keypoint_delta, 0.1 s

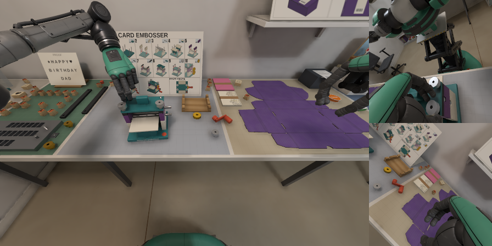R 338 173 223, 0 100 0, -20 0 98, 24, tips 15 27 125, 23 66 126, 6 67 126, -10 41 66, -21 39 59. L -208 243 369, 1 100 -1, -54 2 84, 33, tips 15 -23 124, 24 -71 125, 6 -71 126, -10 -39 65, -22 -39 60. Base. Head 0 32. Camera 387, 0 72 69, 100 0 0

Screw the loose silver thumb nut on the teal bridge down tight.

R500500500501500496499500504t500500500r500500500l500500499 L502498501498500503498502503t500500500i500500500m500500500r500499501l500500500 B500500500 E501500
